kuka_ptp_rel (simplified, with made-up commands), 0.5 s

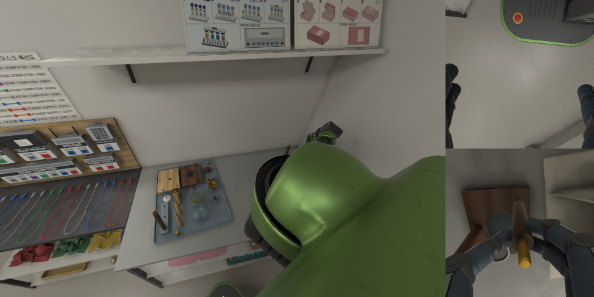R joints 87 53 51 27 -79 133, 165 -923 969, -4 4 -100, -78 63 5, 11, tips 0 -14 145, 12 14 147, -12 13 146. L joints 0 -55 130 0 -108 0, 73 219 742, 13 0 -99, -99 0 -13, 126, tips 0 75 145, 12 -74 147, -12 -74 147. Torso joints 601. Base. Head -47 41. Camera 88 -65 1616, 52 -55 -65, -73 -68 0

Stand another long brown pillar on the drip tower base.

R: PTP_REL {A1 0.09, A2 -1.00, A3 0.54, A4 0.42, A5 1.03, A6 -0.56}
R: GRIP(0.0)
